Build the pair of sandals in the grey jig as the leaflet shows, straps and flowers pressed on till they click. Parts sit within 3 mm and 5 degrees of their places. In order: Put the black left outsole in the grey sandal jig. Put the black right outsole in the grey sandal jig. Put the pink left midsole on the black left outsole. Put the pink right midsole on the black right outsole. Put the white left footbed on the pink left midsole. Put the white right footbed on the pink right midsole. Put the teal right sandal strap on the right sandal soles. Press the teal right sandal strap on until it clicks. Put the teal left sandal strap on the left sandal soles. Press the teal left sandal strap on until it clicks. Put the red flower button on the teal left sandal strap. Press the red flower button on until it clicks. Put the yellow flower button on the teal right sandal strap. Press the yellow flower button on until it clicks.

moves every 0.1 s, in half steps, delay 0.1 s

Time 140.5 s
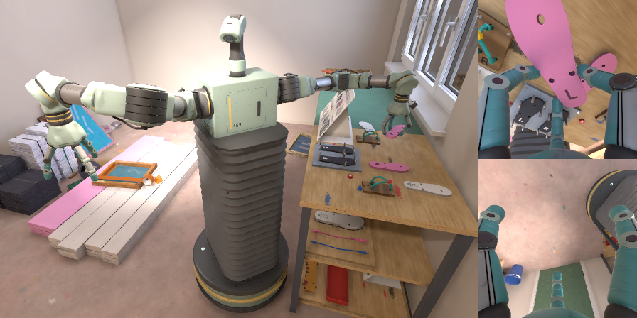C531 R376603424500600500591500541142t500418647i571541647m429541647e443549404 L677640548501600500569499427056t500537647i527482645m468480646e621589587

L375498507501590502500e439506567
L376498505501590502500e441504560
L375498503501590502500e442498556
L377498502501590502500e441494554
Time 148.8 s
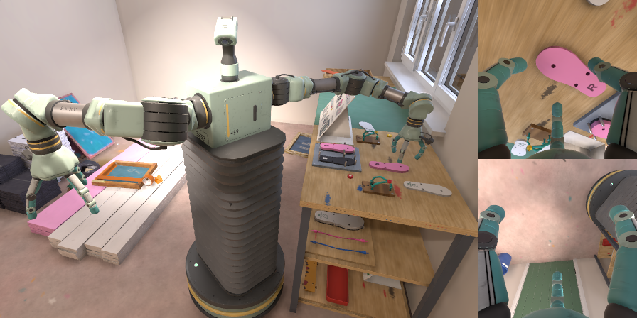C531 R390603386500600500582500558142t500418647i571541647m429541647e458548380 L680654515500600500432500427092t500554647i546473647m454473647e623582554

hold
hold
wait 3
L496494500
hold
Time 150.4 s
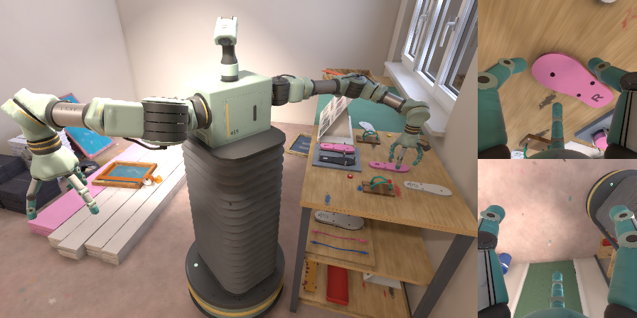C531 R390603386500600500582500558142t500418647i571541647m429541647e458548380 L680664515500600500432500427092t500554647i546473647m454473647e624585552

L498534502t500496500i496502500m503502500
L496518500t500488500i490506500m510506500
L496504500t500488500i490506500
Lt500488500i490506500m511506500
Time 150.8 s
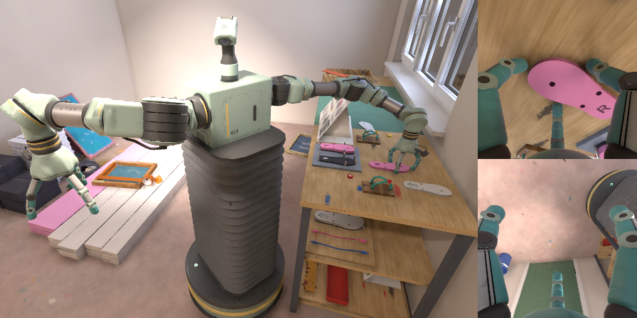C531 R390604386500600500582500558142t500418647i571541647m429541647e458548380 L680669515500600500432500427087t500549647i545474646m454473646e624587551

L498504498t500495500i491505500m510506500
Lt500499500i498501500m502501500
Lt500496499i494504499m507504499
Lt500495499i493505499
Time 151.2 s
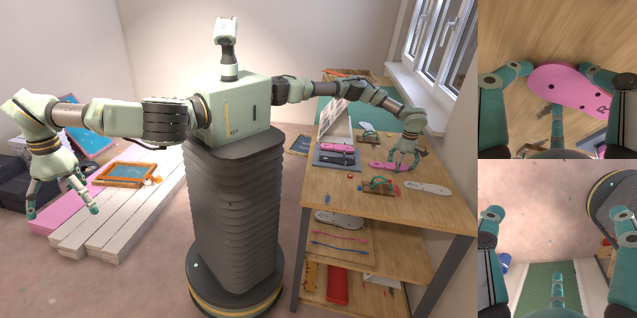C531 R390604386500600500582500558142t500418647i571541647m429541647e459549380 L680669515500600500432500427075t500542647i538477647m457475646e624587551

Lt500494499i493506499m509505500
Lm509505500
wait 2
L498492500
L498480500
L498458500
L496436502
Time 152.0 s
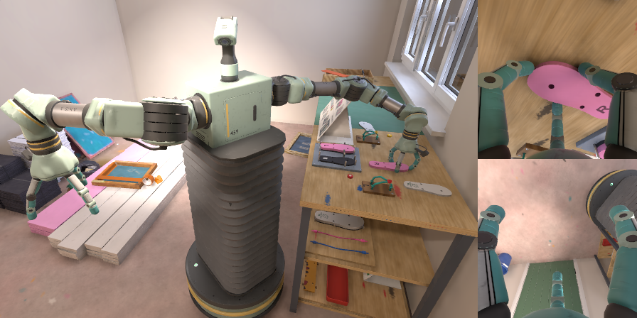C531 R390603386500600500582500558142t500418647i571541647m429541647e459549380 L680668515500600500432500427072t500541647i538478646m459476647e624587551

L488406503
L475390507
L441400514i492503499m507503499
L406426523
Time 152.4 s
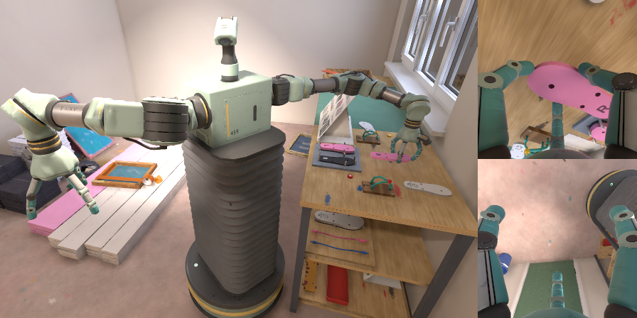C531 R390603386500600500582500558142t500418647i571541647m429541647e458548380 L678654515500600499432499427072t500541647i538479646m459477647e623583556

L376458530
L362480532
L357492532e443516594
L357496532e440520586
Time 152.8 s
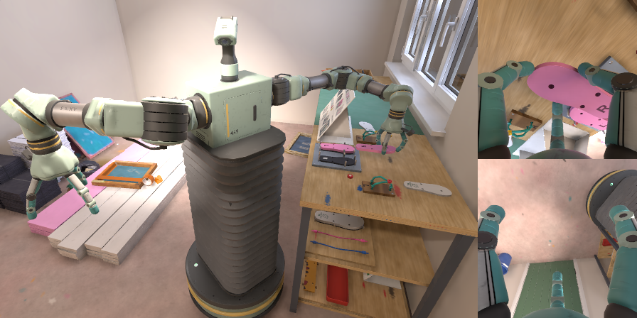C531 R390603386500600500582500558142t500418647i571541647m429541647e458548380 L659647520501600499432500427071t500540647i538478646m460477647e615581573

L357498532e441524576
L359500532e441522572
L366512529e446520560
L382528526
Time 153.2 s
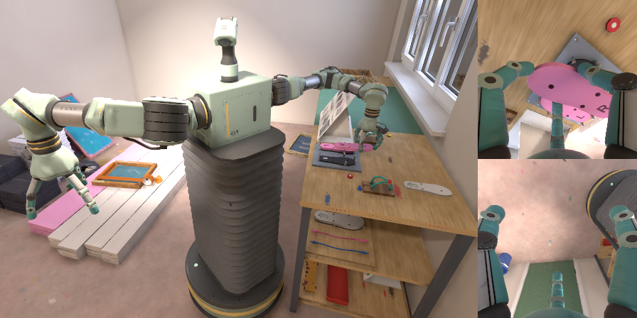C531 R390603386500600500582500558142t500418647i571541647m429541647e459549380 L636647525501600499432500427071t500540647i538478646m460477647e605585587

L419540518
L457544510
L484532504
hold
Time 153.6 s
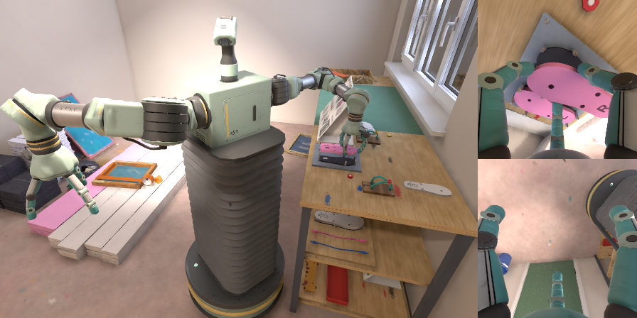C531 R390604386500600500582500558142t500418647i571541647m429541647e459549380 L623654528500600499432500427070t500540647i537478646m460477647e599587594

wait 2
Li493505499m507502499
hold
L502498500500502496500
L504498496499504490500
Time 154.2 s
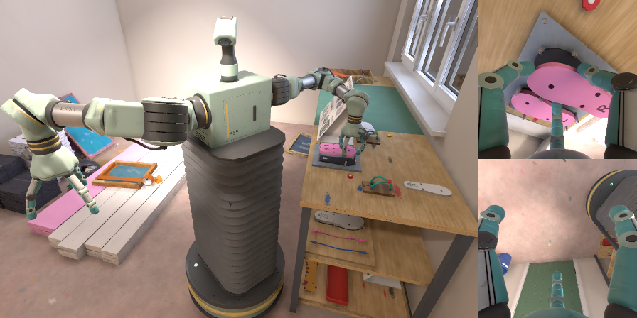C531 R390603386500600500582500558142t500418647i571541647m429541647e459549380 L623655528500600499432499427070t500540647i538479646m460477646e599587594

L503504494497504486500
L502510496497504488500
L498516500
L496518502
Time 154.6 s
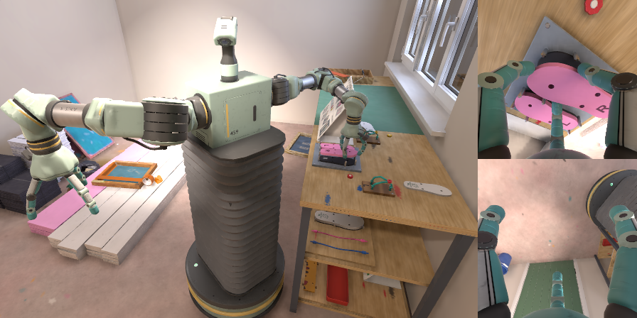C531 R390604386500600500582500558142t500418647i571541647m429541647e459549380 L623656527506600498431503428070t500540647i538479646m461477646e598587594

L494520503500500502500
L496522502503500506500
L498526500503500510500
L500530500503500512500
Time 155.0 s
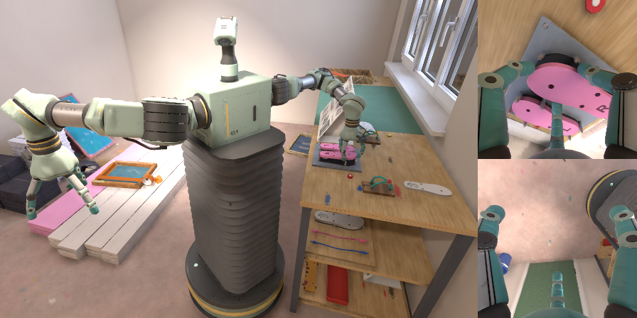C531 R390603386500600500582500558142t500418647i571541647m429541647e459549380 L623659527506600498430503428070t500540647i538479646m461477646e598587594

L500524502503500510500t500498500i496501500m503501500e516502482
Lt500499500i500500501m500500501e509508489
R498498502 L500502500t500502500i501499500m499499500
Lt500503500i502499500m498499500
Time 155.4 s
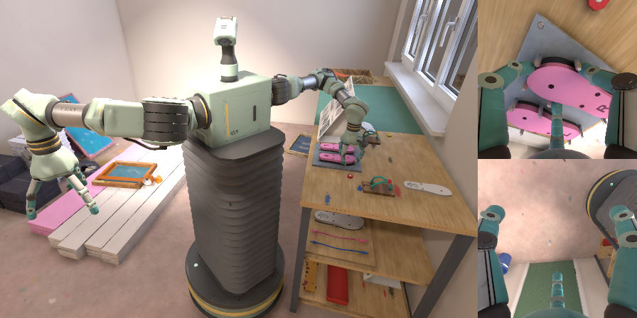C531 R390604386500600500582500558142t500418647i571541647m429541647e459549380 L623664527500600500430500429071t500540647i538479647m460476647e601587591

Lt500504500i503498500m497498500
Lt500511500i507496500m493496500
Lt500510500
Lm497499500
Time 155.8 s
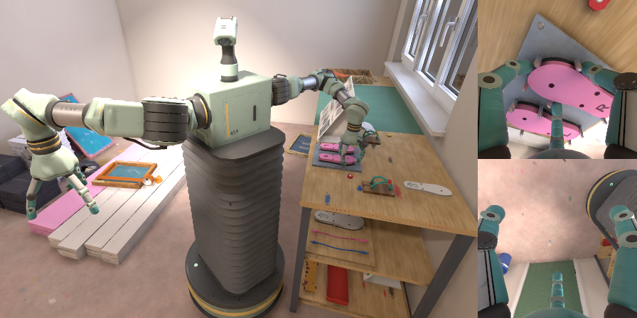C531 R390603386500600500582500558142t500418647i571541647m429541647e459549380 L623664527500600500430500428080t500546647i542476647m456474647e601588591

L498494502m501501500
L498478502i500499500
L500458502t500498500i499500500m502502500
L506430495500498500500t500497500i496502500m503502500
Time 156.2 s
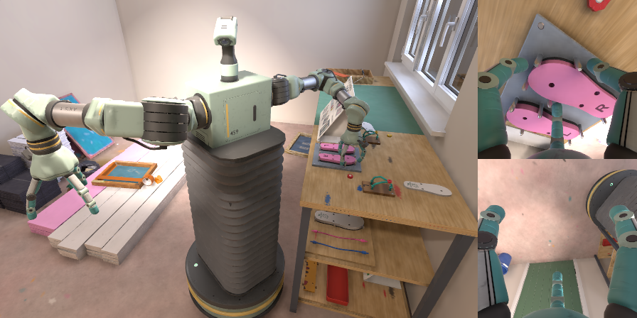C531 R390603386500600500582500558142t500418647i571541647m429541647e459549380 L623663527500600500430500428090t500553647i545474647m454473647e601588592

L517410488500496500500t500499500i499501500m501501500
L543416468500490500500t500497500i495503500m505503500
L571438449500484500500t500501500i501499500m500500499
L594466432500478500500t500501500m499500500
